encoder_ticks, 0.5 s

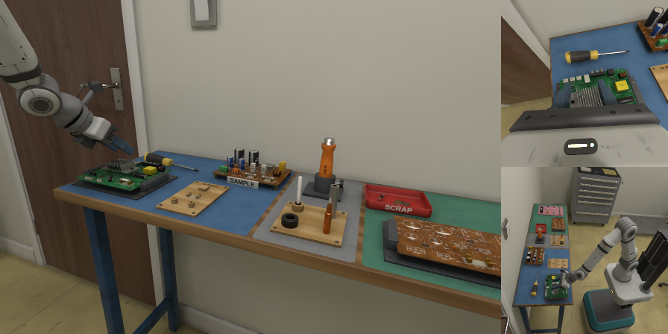R joints -15 22 127 -120 24 -37, 615 70 83, 72 -17 -67, -23 -97 0, 50. Torso joints 402. Base. Camera 11 -457 294, 91 26 -33, 28 -96 2
1873,2298,3490,680,2325,1628,50,402,0,0,2048

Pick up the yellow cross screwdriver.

1764,2535,3129,1214,2794,1490,46,402,0,0,2048
